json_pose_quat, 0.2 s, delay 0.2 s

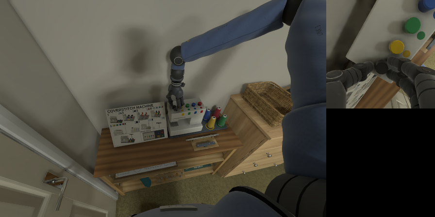R 725 -233 275, 1 0 -100, -88 -48 -1, 26, tips 0 -25 177, 15 23 179, -15 23 178. Base. Camera 137 -24 877, 68 -15 -71, -22 -98 0
{"arm": {"position": [0.725, -0.233, 0.275], "rotation": [0.004, -0.860, 0.510, -0.002], "gripper": 0.026, "thumb": [0.000, -0.025, 0.177], "index": [0.015, 0.023, 0.179], "middle": [-0.015, 0.023, 0.178]}, "base": [0.000, 0.000, 0.000]}

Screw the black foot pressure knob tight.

{"arm": {"position": [0.725, -0.234, 0.274], "rotation": [0.003, -0.760, 0.650, -0.001], "gripper": 0.004, "thumb": [0.000, -0.020, 0.175], "index": [0.015, 0.017, 0.177], "middle": [-0.015, 0.019, 0.178]}}
